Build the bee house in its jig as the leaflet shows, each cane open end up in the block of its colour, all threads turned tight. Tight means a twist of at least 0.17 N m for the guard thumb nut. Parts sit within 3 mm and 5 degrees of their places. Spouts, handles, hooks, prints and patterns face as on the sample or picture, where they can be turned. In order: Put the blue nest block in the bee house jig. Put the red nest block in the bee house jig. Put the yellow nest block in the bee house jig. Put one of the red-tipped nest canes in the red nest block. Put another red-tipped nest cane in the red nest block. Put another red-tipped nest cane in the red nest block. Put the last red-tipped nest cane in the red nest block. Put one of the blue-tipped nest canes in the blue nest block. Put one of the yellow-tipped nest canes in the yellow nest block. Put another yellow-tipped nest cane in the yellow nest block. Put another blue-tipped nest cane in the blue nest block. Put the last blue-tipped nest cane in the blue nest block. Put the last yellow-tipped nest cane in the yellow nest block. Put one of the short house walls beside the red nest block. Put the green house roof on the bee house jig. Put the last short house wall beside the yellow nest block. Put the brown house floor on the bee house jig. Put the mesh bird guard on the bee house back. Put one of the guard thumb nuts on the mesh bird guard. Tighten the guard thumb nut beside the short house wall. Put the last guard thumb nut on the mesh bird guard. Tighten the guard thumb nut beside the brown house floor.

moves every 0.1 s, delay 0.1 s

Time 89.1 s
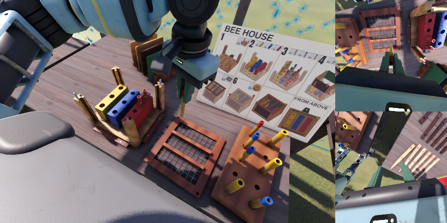C552 R618547254500600501596500526048e628519182 L506570313501600500437501577011e435528329 E529552

L450505517500494500500e448505491
L451505517500494500500
L453505517500494501500
L457505516500494501500
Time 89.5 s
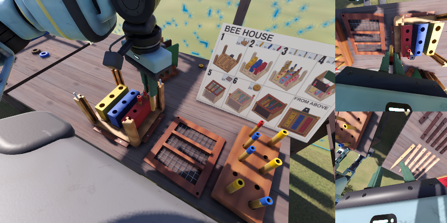C552 R618547254500600501596500526048e628519182 L485572320501600500430501571011e412531325 E529552

L466507512
L475508509500499500500
L487509505
L496510502
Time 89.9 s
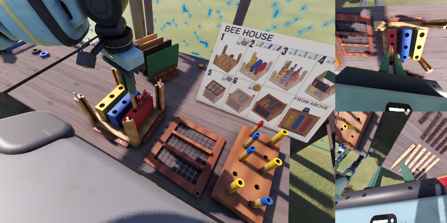C552 R618547254500600501596500526048e628519182 L471575325500600500427500568011e397534319 E529552

L500507500
L501503500
hold
hold
hold
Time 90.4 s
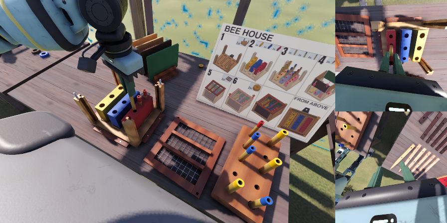C552 R618547254500600501596500526048e628519182 L471578325500600500427500568011e396536319 E529552

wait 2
L500503500
L499506500500499500500
L499507500
L500506500
L500506500
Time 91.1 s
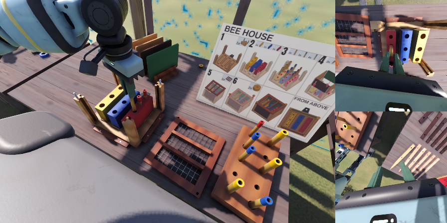C552 R618547254500600501596500526048e628519182 L471580325500600500426500567011e395537319 E529552

L500507500
L500510500
L500514500
L500521500e498504499
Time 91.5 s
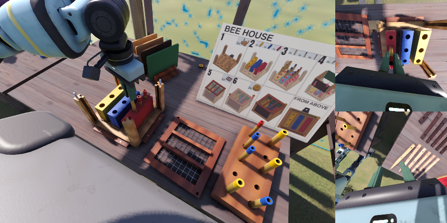C552 R618547254500600501596500526048e628519182 L471583325500600500426500567011e395538319 E529552

L499526500
L499526501
L500523501
L501515500
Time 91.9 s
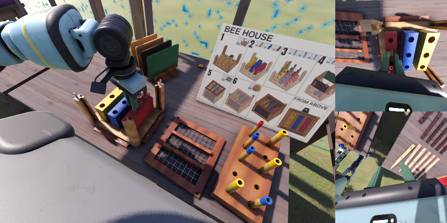C552 R618547254500600501596500526048e628519182 L471594325500600500426500567011e394541318 E529552

L500509500
L500505500
hold
L500502500
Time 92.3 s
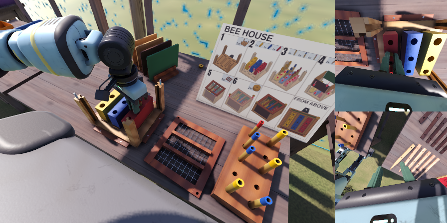C552 R618547254500600501596500526048e628519182 L471598325500600500426500567011e394543318 E529552

hold
hold
L500500500
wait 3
L500500500500500500512
hold
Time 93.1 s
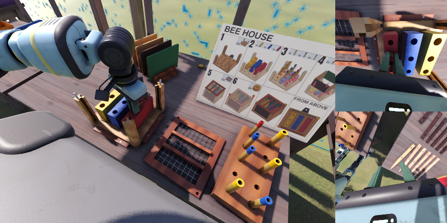C552 R618547254500600501596500526048e628519182 L471598325500600500426501567012e394543318 E529552

hold
hold
L500495500
L500484500
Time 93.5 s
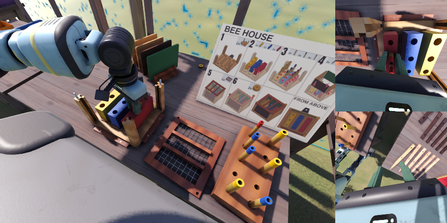C552 R618547254500600501596500526048e628519182 L471598325500600500426501567023e394543318 E529552

L504471500
L511461498
L522462496
L536474493499502500500e538487517
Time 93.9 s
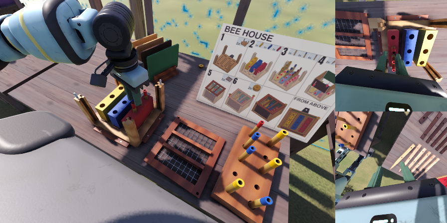C552 R618547254500600501596500526048e628519182 L476583324501600500426500567023e400538321 E529552

L547487492e548490519
L551497491500502501500e552493517
L552500490500502500500e553495513
L552501490500502499500
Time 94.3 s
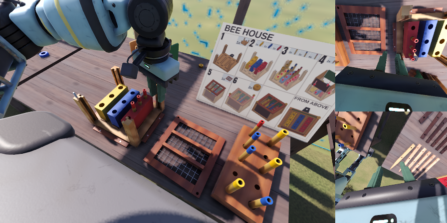C552 R618547254500600501596500526048e628520182 L494579321500600499428500570023e416535327 E529552

L551504491500502500500
L551502491500502500500
L552502490500502500500
L552502490500502499500e550498495
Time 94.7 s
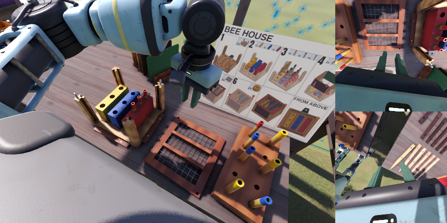C552 R618547254500600501596500526048e628519182 L520581316499600498430501572023e445535329 E529552

L551502491501502499500e550495491
L551501491501503499500
L552501491
L552502491500502500500
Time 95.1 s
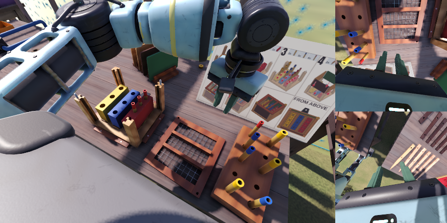C552 R618547254500600501596500526048e628519182 L539582313500600499433501574023e461533326 E529552

L551502491500502500500
L547503492500502499500
L540505493500502499500e537499476
L530508495
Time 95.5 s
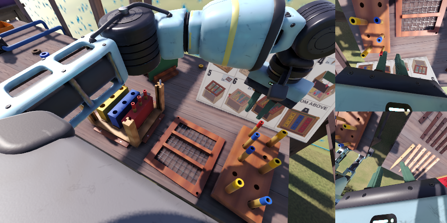C552 R618547254500600501596500526048e628519182 L561583309499600498435501576023e483534316 E529551

L520510497
L509511499
L502509500
L500506501
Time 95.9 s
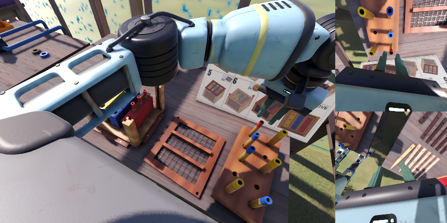C552 R618547254500600501596500526048e628519182 L568587308500600498435501576023e491536310 E529552

hold
hold
hold
hold
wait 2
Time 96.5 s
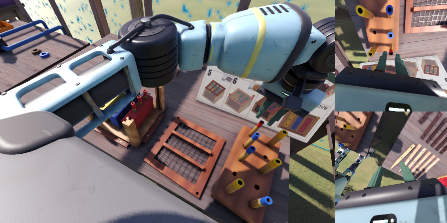C552 R618547254500600501596500526048e628519182 L568588308500600498435501576023e491536310 E529552

L499507500
L499514499501501500500
L499519499
L500519500
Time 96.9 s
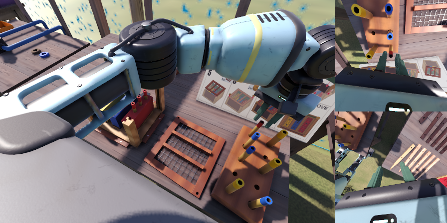C552 R618547254500600501596500526048e628519182 L568593308500600499436500577023e491539310 E529552

L500518501
L500514500
L500508500
L500503500
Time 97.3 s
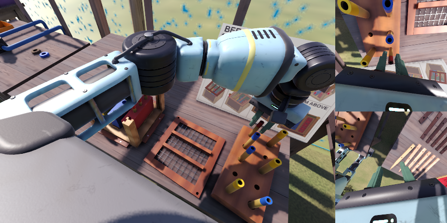C552 R618547254500600501596500526048e628519182 L568599308500600499436501577023e491542310 E529552

hold
hold
L500500500500500500484
hold
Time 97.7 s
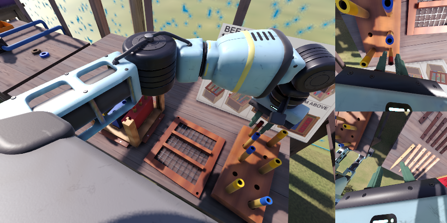C552 R618547254500600501596500526048e628519182 L568599308500600499436501577023e491543310 E529552

hold
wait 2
L500499500500500500496
L500497500
L500486500
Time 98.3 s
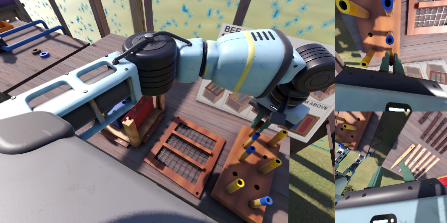C552 R618547254500600501596500526048e628519182 L568599308500600499436501577011e491542310 E529552

L499472500e500482500
L495458501
L489453501
L474461502500499500500
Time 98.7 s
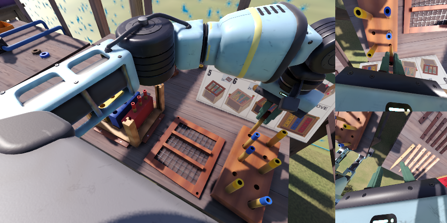C552 R618547254500600501596500526048e628519182 L565583308500600499436501577011e489534312 E529551

L459473504500498500500
L449485506499498500500e454491527
L446494506499498501500
L445498505499498501500
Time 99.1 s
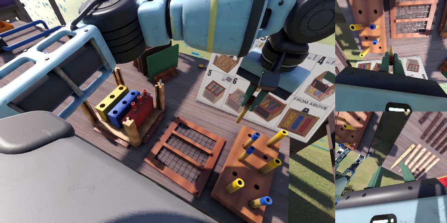C552 R618547254500600501596500526048e628520182 L545575310501600500434501575011e470530322 E529552

L445500505499498501500
L444500505499497500500
L445501505e446500510
L444501505500498501500
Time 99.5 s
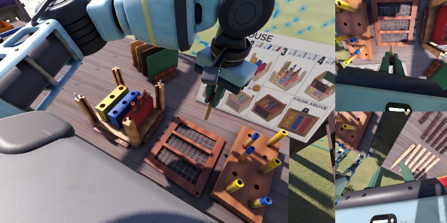C552 R618547254500600501596500526048e628519182 L521574312501600499431501573011e447531329 E529551

L445500505500498501500
L445500505499498501500
L444500506499498501500
L445500506499498500500
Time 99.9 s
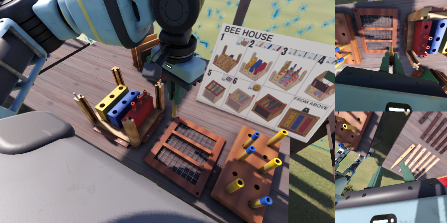C552 R618547254500600501596500526048e628519182 L500574314500600499430501571011e429532329 E529552

L446500505500498500500
L448500505500497501500e446501482
L451501505
L460503504499498501500
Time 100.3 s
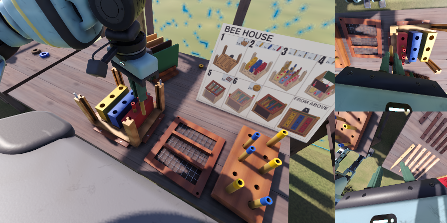C552 R618547254500600501596500526048e628519182 L477574317501600499427501568011e405534323 E529552

L471506502
L485508502500500500500
L496510501
L500508500
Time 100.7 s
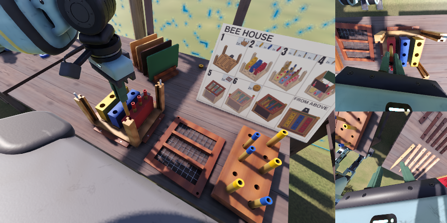C552 R618547254500600501596500526048e628519182 L467577318500600499426501568011e392536316 E529552

hold
hold
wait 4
L500503500
L500507500501500501500
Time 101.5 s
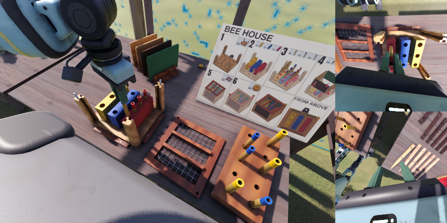C552 R618547254500600501596500526048e628519182 L467578318500600499426501568011e391537316 E529552

L500508500
L500506500
L500506500
L500507500
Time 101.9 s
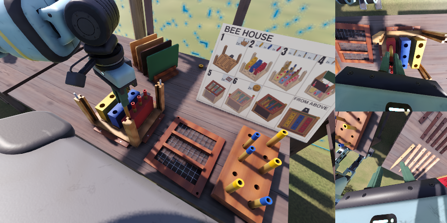C552 R618547254500600501596500526048e628519182 L467581318499600500426500568011e391538316 E529552

L500510500
L500515500
L500521500
L500525500
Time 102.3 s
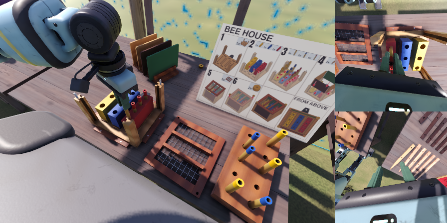C552 R618547254500600501596500526048e628519182 L467586317499600500426500568011e391540316 E529552

L500526500
L500524500
L500516500
L499508500
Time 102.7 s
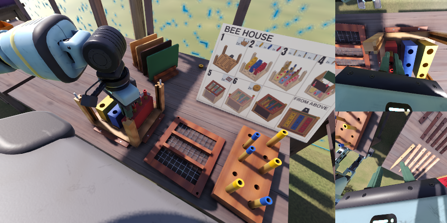C552 R618547254500600501596500526048e628519182 L467597317499600499426500568011e391544316 E529552

L500504500
L500503500
hold
hold
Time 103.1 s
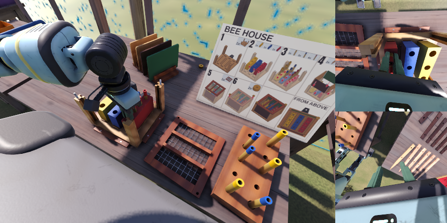C552 R618547254500600501596500526048e628519182 L467598318499600500426500568011e391544316 E529552

L500500500
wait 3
L500500500500500500515
hold
hold
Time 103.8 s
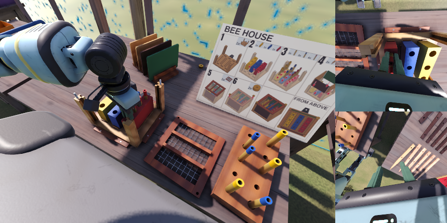C552 R618547254500600501596500526048e628519182 L467598317500600500426500568019e390544316 E529552

hold
L500495500
L500483500
L504471498
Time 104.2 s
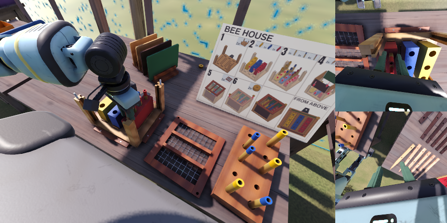C552 R618547254500600501596500526048e628519182 L467596317500600499426500568026e390543316 E529552

L512463492
L522464485499501500500
L534477477499505500500e539487520
L541491471500507500500
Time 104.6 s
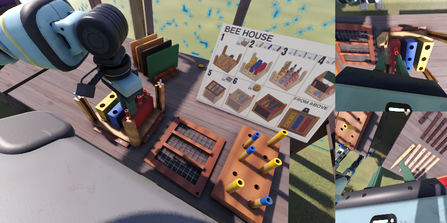C552 R618547254500600501596500526048e628519182 L474582313500600499427500569026e401538322 E529552

L544498469500507500500
L545500469500506500500
L545501469500506500500
L544501469500506499500e560494506
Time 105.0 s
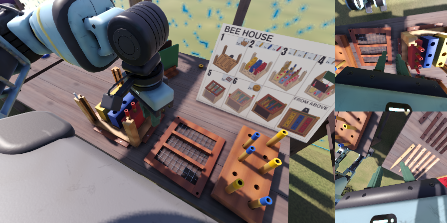C552 R618547254500600501596500526048e628519182 L493581299499600499435500576026e426537329 E529552

L544501468500506499500e558492502
L545501468499506499500
L545501469499506500500
L544501469500506500500
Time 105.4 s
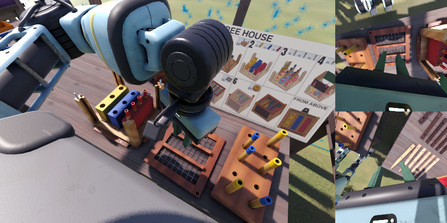C552 R618547254500600501596500526048e628519182 L510582288500600499441501581026e446535329 E529551

L544501468500506499500
L544501469500506499500
L544501469500506499500
L543501470500506499500e545496476
